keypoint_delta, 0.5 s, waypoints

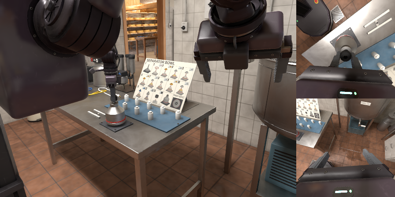R 169 96 379, 36 73 58, 89 -8 -45, 110. L -187 339 974, 0 100 1, -10 -1 99, 33. Base. Camera 1250, -1 34 94, 100 4 0

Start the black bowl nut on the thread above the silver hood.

R501501500 L500508500500499494499499503 B500500500
